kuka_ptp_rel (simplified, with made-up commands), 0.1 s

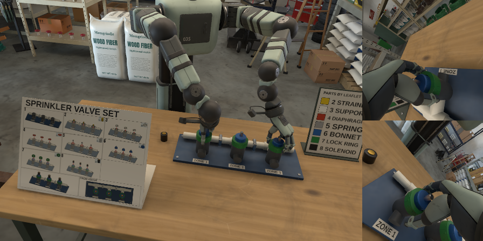R joints 103 2 17 60 -16 -72 -126, 494 -87 94, -1 0 -100, -85 53 1, 65, tips 13 0 105, 19 78 105, 5 77 105, -8 34 55. L joints 97 15 58 75 58 23 -5, 620 149 93, 1 -2 -100, -91 -41 0, 51, tips 14 -6 105, 20 -69 105, 5 -70 105, -8 -34 52. Torso joints 800. Base. Camera 1172 -448 707, -76 30 -58, 33 94 4

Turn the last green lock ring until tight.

R: PTP_REL {A1 -0.43, A2 -1.10, A3 -1.01, A4 -1.28, A5 -1.04, A6 -1.50, A7 -1.76}
R: GRIP(56.6)
R: SET_index({index_x -0.5, index_y -1.3, index_z -0.1})
L: GRIP(36.5)
L: SET_thumb({thumb_x -0.4, thumb_y 5.2, thumb_z 1.9})
L: SET_index({index_x 0.2, index_y -3.1, index_z 0.9})
L: SET_middle({middle_x 0.0, middle_y -2.7, middle_z 0.9})
